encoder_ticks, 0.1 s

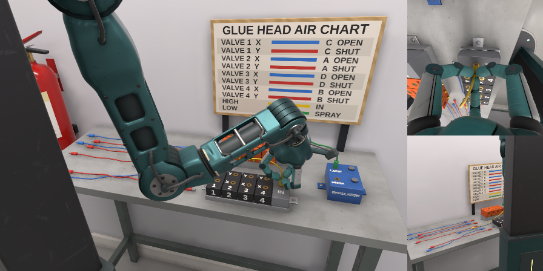R joints 43 4 110 27 -79 157, 394 -198 64, 9 15 -99, -97 24 -5, 8, tips 0 -12 136, 10 6 136, -11 6 136. Torso joints 767. Base. Camera -194 -362 534, 72 50 -48, 54 -84 -5
2542,2094,3299,2353,1147,3835,8,0,-12,136,10,6,136,-11,6,136,767,0,0,2048

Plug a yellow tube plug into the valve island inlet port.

2539,2092,3279,2354,1166,3828,0,0,-2,128,-5,-3,124,3,-2,125,766,0,0,2048
